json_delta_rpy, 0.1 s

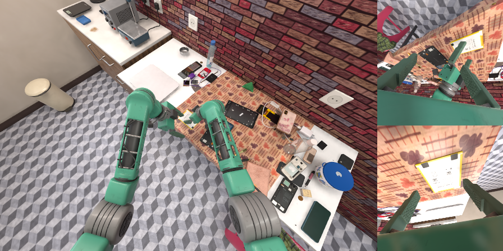R 619 38 43, 28 40 -87, -83 56 -1, 104. L 497 79 162, 10 -49 -86, 98 19 0, 104. Base. Head 8 67. Camera 258 8 728, 39 6 -92, 14 -99 0

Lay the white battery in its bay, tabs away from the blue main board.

{"right": {"position": {"x": -0.9, "y": 0.5, "z": 0.2}, "rotation": {"roll": 0.1, "pitch": -0.2, "yaw": 0.1}}}
